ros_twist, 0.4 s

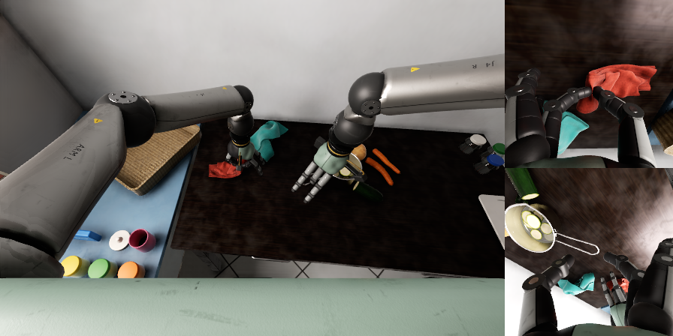R 471 -211 953, 10 0 -99, -69 72 -7, 45, tips 0 -32 145, 23 101 131, 0 31 146, -23 101 131. L 587 41 821, 1 4 -100, 12 99 4, 0, tips 0 14 143, 23 -78 145, 0 -3 142, -23 -80 144. Base. Head 0 57. Camera 126 -2 1525, 54 0 -84, 0 -100 0

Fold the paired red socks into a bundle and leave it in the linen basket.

right_twist: {linear: {x: 0.000, y: 0.002, z: 0.001}, angular: {x: 0.00, y: 0.00, z: 0.00}}
right_gripper: {position: 0.046}
right_thumb: {thumb_x: 0.000, thumb_y: 0.000, thumb_z: 0.000}
right_index: {index_x: 0.000, index_y: 0.000, index_z: 0.000}
right_middle: {middle_x: 0.000, middle_y: 0.000, middle_z: 0.000}
right_ring: {ring_x: 0.000, ring_y: 0.000, ring_z: 0.000}
left_twist: {linear: {x: 0.002, y: 0.116, z: 0.048}, angular: {x: -0.58, y: 0.04, z: 0.20}}
left_gripper: {position: 0.000}
left_thumb: {thumb_x: 0.000, thumb_y: 0.000, thumb_z: 0.000}
left_index: {index_x: 0.000, index_y: 0.000, index_z: 0.000}
left_middle: {middle_x: 0.000, middle_y: 0.000, middle_z: 0.000}
left_ring: {ring_x: 0.000, ring_y: 0.003, ring_z: 0.001}
cmd_vel: {linear: {x: 0.000, y: 0.000}, angular: {z: 0.000}}
head: {pan: 0.00, tilt: 0.00}
